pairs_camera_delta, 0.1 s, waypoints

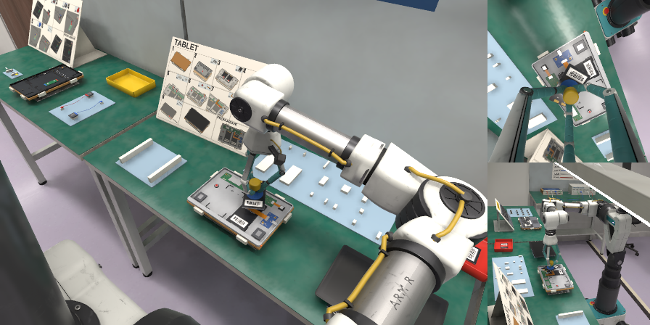R 31 67 839, -7 74 67, -99 -13 4, 7, tips 0 -8 197, 9 7 198, -8 6 197. Camera 1529, 0 -73 -68

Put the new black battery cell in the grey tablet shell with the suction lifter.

position x=-54 y=-3 z=+11 rotation rx=-0.2 ry=+13.9 rz=+13.7 grip=+59 thumb thumb_x=+2 thumb_y=+33 thumb_z=-15 index index_x=-54 index_y=-28 index_z=-40 middle middle_x=+48 middle_y=-25 middle_z=-31
